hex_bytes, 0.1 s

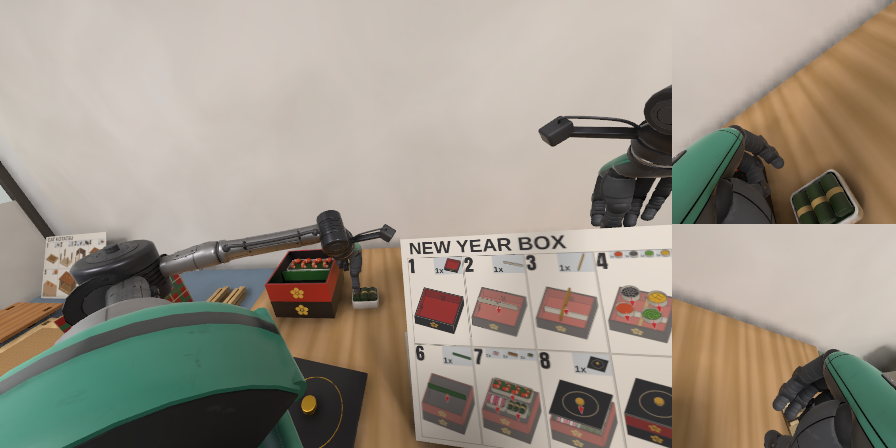R 402 212 329, 5 100 6, 62 -8 78, 18, tips 15 30 124, 20 63 125, 3 63 126, -13 63 122, -28 66 110. L -2 370 485, 3 100 1, -14 1 -99, 48, tips 15 -4 124, 15 -90 126, 7 -44 74, -10 -40 66, -22 -39 60. Base. Head 57 17. Camera 449, -7 39 92, 99 16 0

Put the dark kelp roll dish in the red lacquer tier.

800800800800800800D008008008008008008008008008008008008008008008008008008008008008007F2800800800800800800800800800800800800800800800800800800800800
